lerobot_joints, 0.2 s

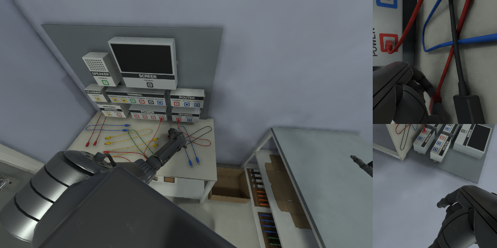R joints 1 42 27 118 84 -67 -103, 501 -360 1253, 90 -8 -42, 9 100 0, 61, tips 13 -11 103, 13 89 104, 5 37 63, -9 34 56, -18 33 50. L joints 13 13 -9 62 -40 -57 31, 501 396 852, -20 61 -77, -95 -30 0, 1, tips 15 -29 90, 16 -49 92, 6 -36 54, -8 -34 49, -18 -33 44. Torso joints 932. Base. Head 30 50. Camera 119 38 1598, 56 32 -76, 50 -87 0
{"right_j1.pos": 0.6, "right_j2.pos": 41.8, "right_j3.pos": 27.2, "right_j4.pos": 118.0, "right_j5.pos": 84.0, "right_j6.pos": -66.5, "right_j7.pos": -102.6, "right_grip.pos": 76, "right_thumb_x.pos": 12.7, "right_thumb_y.pos": -10.6, "right_thumb_z.pos": 103.2, "right_index_x.pos": 13.0, "right_index_y.pos": 88.8, "right_index_z.pos": 103.9, "right_middle_x.pos": 4.8, "right_middle_y.pos": 37.0, "right_middle_z.pos": 62.7, "right_ring_x.pos": -8.6, "right_ring_y.pos": 34.0, "right_ring_z.pos": 55.6, "right_little_x.pos": -18.1, "right_little_y.pos": 32.5, "right_little_z.pos": 49.9, "left_j1.pos": 13.3, "left_j2.pos": 12.6, "left_j3.pos": -9.4, "left_j4.pos": 61.7, "left_j5.pos": -40.1, "left_j6.pos": -56.8, "left_j7.pos": 30.9, "left_grip.pos": 1, "left_thumb_x.pos": 14.9, "left_thumb_y.pos": -29.3, "left_thumb_z.pos": 90.3, "left_index_x.pos": 15.5, "left_index_y.pos": -49.4, "left_index_z.pos": 91.6, "left_middle_x.pos": 5.6, "left_middle_y.pos": -36.4, "left_middle_z.pos": 53.8, "left_ring_x.pos": -8.0, "left_ring_y.pos": -33.6, "left_ring_z.pos": 49.4, "left_little_x.pos": -17.6, "left_little_y.pos": -33.4, "left_little_z.pos": 44.3, "t1.pos": 931.7, "forward.pos": 0.0, "left.pos": 0.0, "turn_left.pos": 0.0, "pan.pos": 30.0, "tilt.pos": 49.7}

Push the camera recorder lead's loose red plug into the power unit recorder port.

{"right_j1.pos": 0.6, "right_j2.pos": 41.8, "right_j3.pos": 27.4, "right_j4.pos": 118.1, "right_j5.pos": 84.0, "right_j6.pos": -66.6, "right_j7.pos": -102.5, "right_grip.pos": 75, "right_thumb_x.pos": 12.5, "right_thumb_y.pos": -10.3, "right_thumb_z.pos": 103.3, "right_index_x.pos": 13.8, "right_index_y.pos": 89.0, "right_index_z.pos": 104.3, "right_middle_x.pos": 4.7, "right_middle_y.pos": 36.4, "right_middle_z.pos": 63.2, "right_ring_x.pos": -8.7, "right_ring_y.pos": 34.0, "right_ring_z.pos": 56.1, "right_little_x.pos": -17.9, "right_little_y.pos": 32.5, "right_little_z.pos": 49.8, "left_j1.pos": 14.1, "left_j2.pos": 12.3, "left_j3.pos": -13.2, "left_j4.pos": 64.0, "left_j5.pos": -39.0, "left_j6.pos": -61.3, "left_j7.pos": 31.5, "left_grip.pos": 0, "left_thumb_x.pos": 17.9, "left_thumb_y.pos": -49.3, "left_thumb_z.pos": 76.3, "left_index_x.pos": 20.5, "left_index_y.pos": -28.4, "left_index_z.pos": 75.6, "left_middle_x.pos": 5.5, "left_middle_y.pos": -37.5, "left_middle_z.pos": 53.1, "left_ring_x.pos": -8.0, "left_ring_y.pos": -34.6, "left_ring_z.pos": 47.6, "left_little_x.pos": -17.6, "left_little_y.pos": -34.4, "left_little_z.pos": 43.3, "t1.pos": 931.5, "forward.pos": 0.0, "left.pos": 0.0, "turn_left.pos": 0.0, "pan.pos": 30.0, "tilt.pos": 49.7}
